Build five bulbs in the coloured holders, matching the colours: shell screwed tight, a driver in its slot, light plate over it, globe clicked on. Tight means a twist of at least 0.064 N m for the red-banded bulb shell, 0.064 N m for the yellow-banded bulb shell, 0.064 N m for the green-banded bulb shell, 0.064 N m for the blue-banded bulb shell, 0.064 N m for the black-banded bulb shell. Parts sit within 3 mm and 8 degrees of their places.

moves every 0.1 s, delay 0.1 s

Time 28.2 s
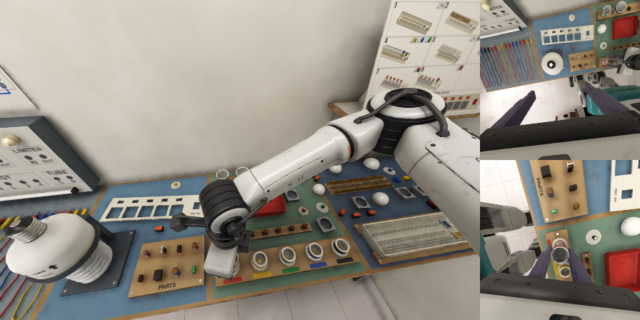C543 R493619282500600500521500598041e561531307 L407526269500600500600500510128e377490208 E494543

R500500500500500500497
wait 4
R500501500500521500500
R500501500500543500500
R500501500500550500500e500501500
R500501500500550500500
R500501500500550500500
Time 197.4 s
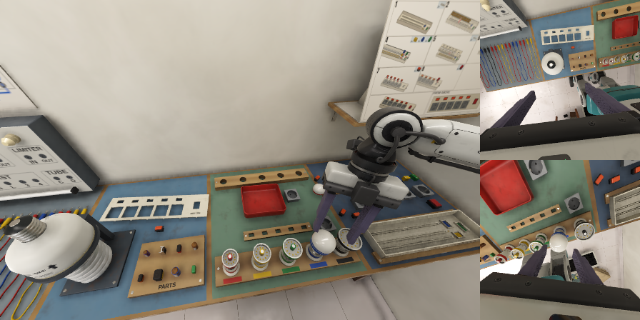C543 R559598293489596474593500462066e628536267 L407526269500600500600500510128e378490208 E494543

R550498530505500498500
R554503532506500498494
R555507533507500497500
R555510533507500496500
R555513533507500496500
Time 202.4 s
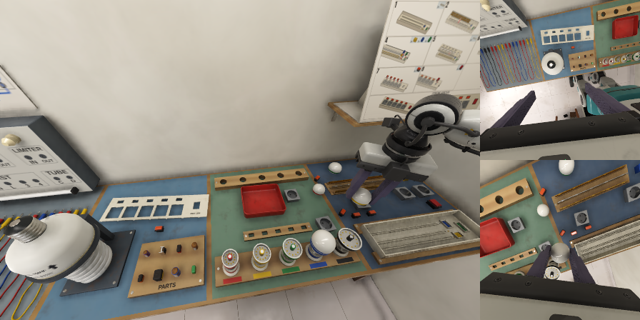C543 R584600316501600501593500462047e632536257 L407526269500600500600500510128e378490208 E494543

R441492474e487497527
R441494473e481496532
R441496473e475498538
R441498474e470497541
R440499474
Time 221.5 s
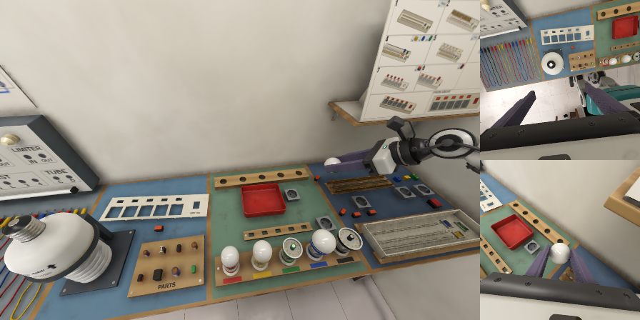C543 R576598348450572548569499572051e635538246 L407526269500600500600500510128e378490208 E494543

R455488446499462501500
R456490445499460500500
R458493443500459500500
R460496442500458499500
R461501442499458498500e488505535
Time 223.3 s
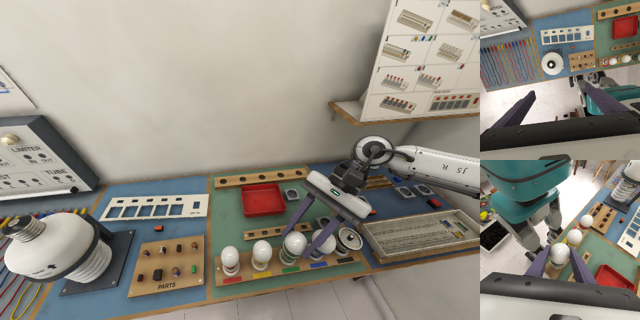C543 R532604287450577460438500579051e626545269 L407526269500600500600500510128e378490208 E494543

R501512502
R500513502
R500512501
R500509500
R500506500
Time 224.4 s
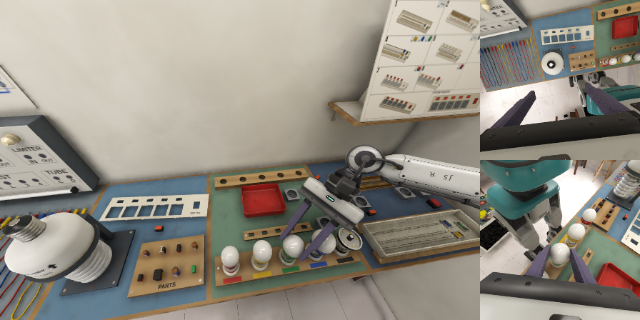C543 R532611287449576460438500579051e625547269 L407526269500600500600500510128e378490208 E494543

R500498500
hold
hold
R500498500500500500515
R500498500500500500511
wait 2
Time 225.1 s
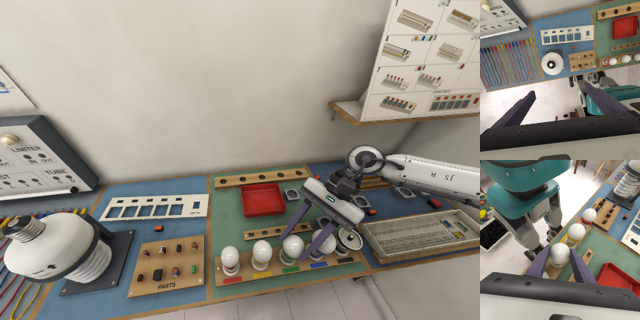C543 R532611287450577460438500579051e625547269 L407526269500600500600500510128e378490208 E494543

hold
hold
R501496500
R500488500
R501477501
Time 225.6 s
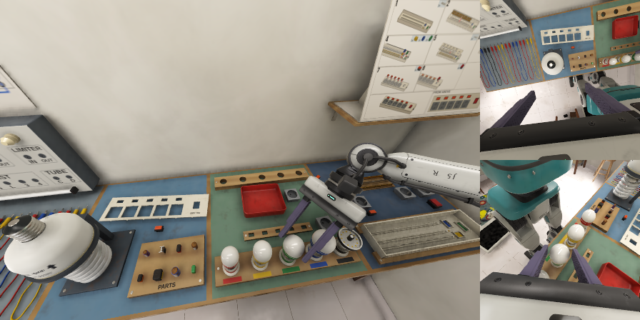C543 R532608287450577460438500579062e626547269 L407526269500600500600500510128e378490208 E494543

R503468502500501500500
R510468509500508501500
R523475521499519501500
R535484533499528501500
R543492540500534501500
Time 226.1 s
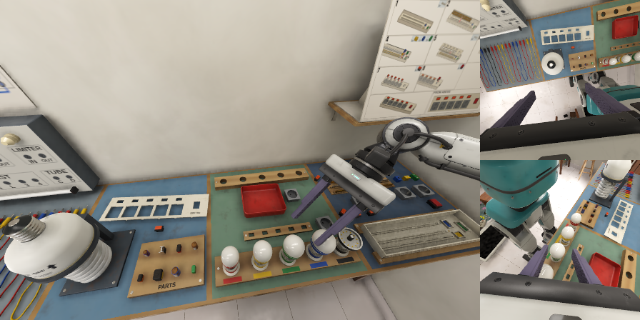C543 R542593296440576475461500592062e632540257 L407526269500600500600500510128e378490208 E494543

R546498543500535501511
R548501544500535501500
R549504544500534500500
R549505544500533500500
R550506544500531500500
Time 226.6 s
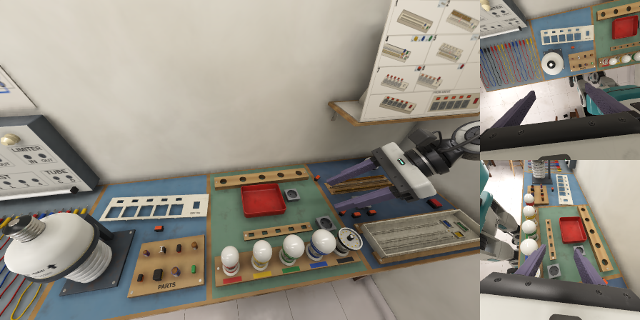C543 R569594320436575517527500596073e637535238 L407526269500600500600500510128e378490208 E494543

R550507543500530499500
R550507543500530499500
R551508542500529499500
R551509542501528499500
R551510542501527499500
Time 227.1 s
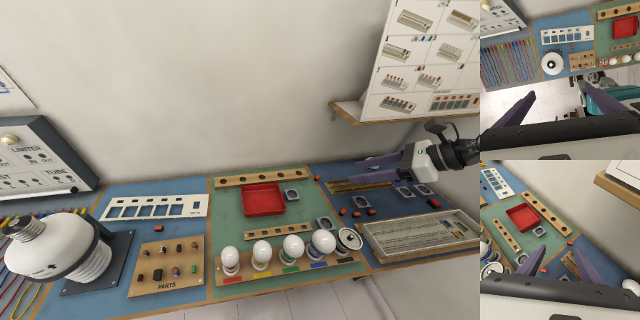C543 R595597342453575546570500571073e637534237 L407526269500600500600500510128e378490208 E494543

R550511542500526500500
R550511541500525500500
R550513540500525499500
R550514540500524499500e493508529
R550515540500523499500e490508534
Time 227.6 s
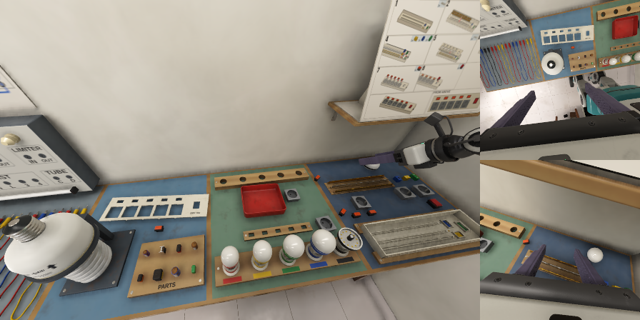C543 R626605366483576563597501526073e634540250 L407526269500600500600500510128e377490208 E494543

R549517539500522499500e487509537
R546521537499521499500e481513539
R544522535500518499500e476516543
R533525526500513499500
R518521516500507498500
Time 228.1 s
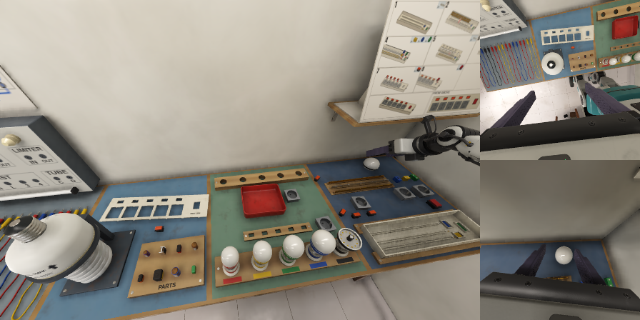C543 R649615383504576565600501493073e626545268 L407526269500600500600500510128e378490208 E494543

R506514507500503499500
R501506503500501499500
R500502501
hold
hold
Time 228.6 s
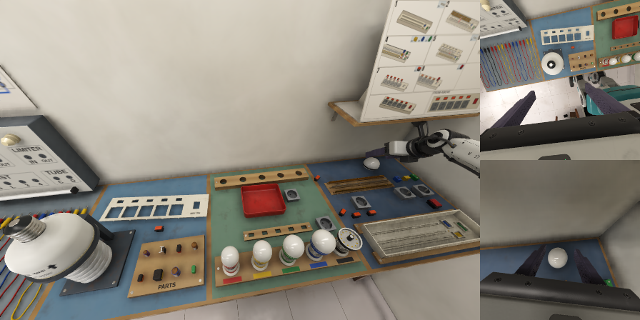C543 R653620386508576564599500488073e621550275 L407526269500600500600500510128e378490208 E494543

hold
R498506500
R498513500
R498520501
R499524500
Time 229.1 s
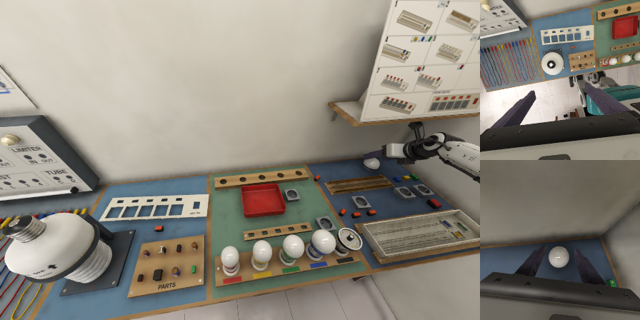C543 R652624386508576564599500488073e620551276 L407526269500600500600500510128e378490208 E494543

R499521500
R501513500
R501507500
hold
R500501500
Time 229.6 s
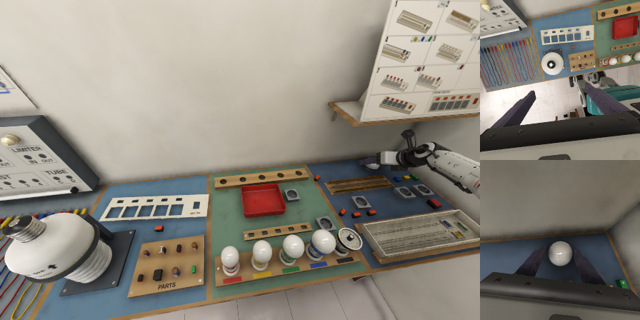C543 R652632386508576564599500488073e616556279 L407526269500600500600500510128e378490208 E494543

R500500500500500500478
hold
hold
hold
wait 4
R500491500
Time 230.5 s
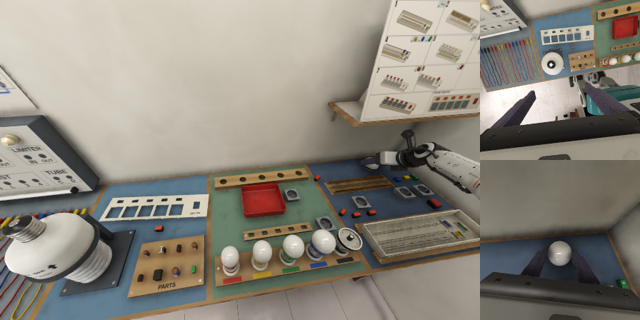C543 R652632386508576564599500488059e616556279 L407526269500600500600500510128e378490208 E494543

R499481498
R493470492500498500500
R485462484500495501500
R477461474499489501500
R468464465499482501500
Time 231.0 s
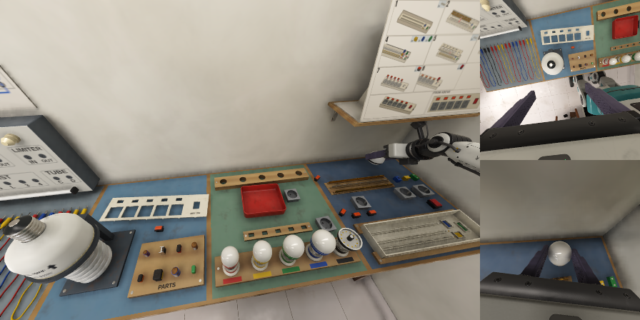C543 R646615380503576564600500496059e628545265 L407526269500600500600500510128e378490208 E494543

R461469459500476501500
R457475455500473501500
R456480453500472501500
R456482452499471501500
R455485451499470501500
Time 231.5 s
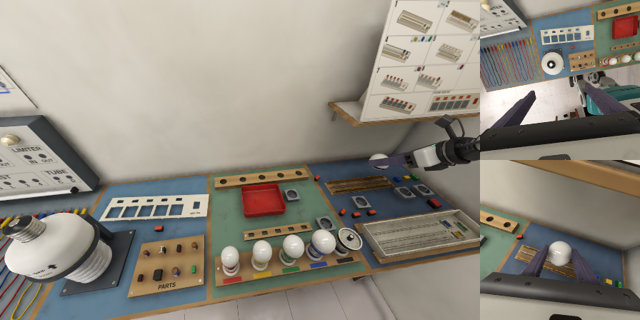C543 R626603358476576560593499538059e636538246 L407526269500600500600500510128e378490208 E494543

R455488450500470501500
R455491449500470501500
R455492449499470501500
R456494448499471501500e501498484
R457496447500472501500e500499485
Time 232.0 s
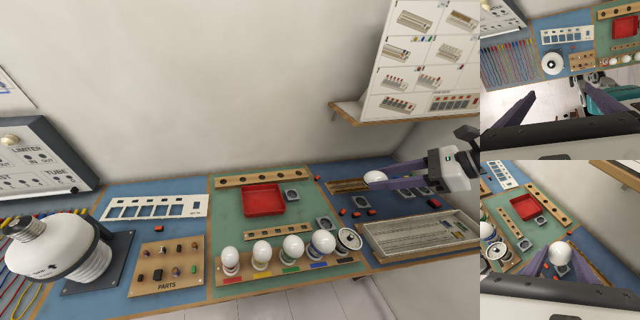C543 R599597327447577535555500584059e637532229 L407526269500600500600500510128e378490208 E494543

R457499448500473501500e500499486
R457502448500474501500
R460506450500478500500
R463510453499484500500
R473513466499490501500
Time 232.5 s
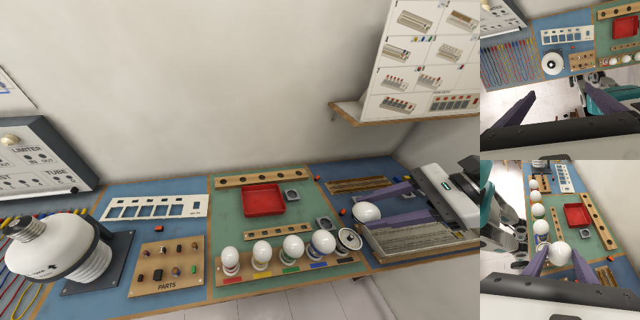C543 R577600299437577511516500599059e637530221 L407526269500600500600500510128e378490208 E494543

R485514481
R493511492
hold
hold
hold
